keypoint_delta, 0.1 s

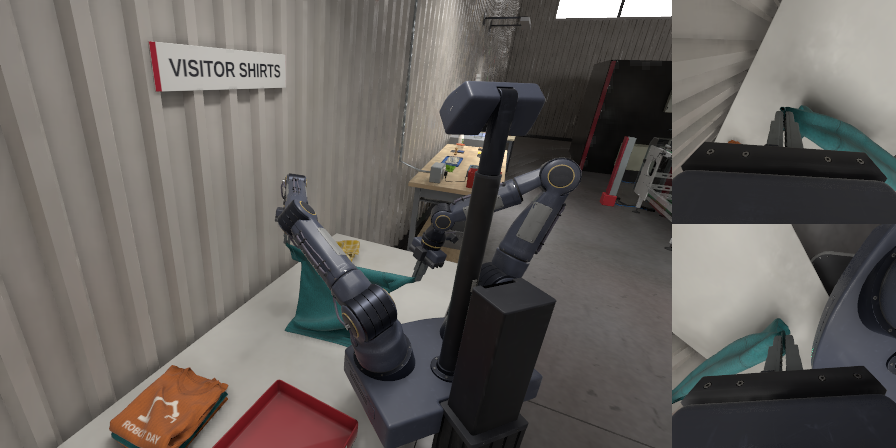R 289 605 1019, -20 98 9, 51 18 -84, 5. L -163 605 1253, -13 98 -13, 99 14 4, 2. Base. Camera 889, 2 39 92, 100 -4 0

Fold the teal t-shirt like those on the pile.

R493479489497500498501500490 L494479488494499496503500497 B500500500
